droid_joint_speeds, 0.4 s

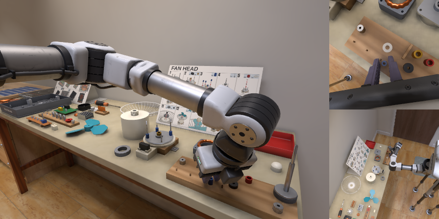R joints -15 88 104 110 115 101 -141, 676 -214 842, 36 35 -87, 71 -70 1, 20. Torso joints 654. Base. Camera 314 -320 1140, 79 52 -32, 54 -84 -3

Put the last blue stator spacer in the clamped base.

[0.00, 0.00, 0.00, 0.00, 0.00, 0.00, 0.00, 1.00, 0.000, 0.000, 0.000, 0.000]
